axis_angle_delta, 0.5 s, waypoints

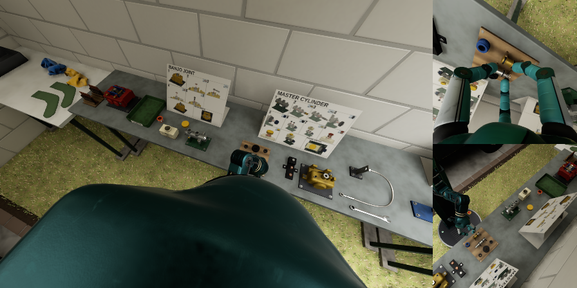R 410 -30 97, 38 3 -93, -7 100 0, 32, tips 0 -24 152, 21 12 152, -21 12 153. Base. Camera 89 28 801, 44 21 -87, 43 -90 0

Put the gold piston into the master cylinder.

position: 3.0 0.7 -6.3; rotation: 0.10 0.13 0.99 0.5; gripper: 3.2; thumb: 0.0 -0.1 0.0; index: 0.0 0.0 0.1; middle: 0.0 0.0 0.0
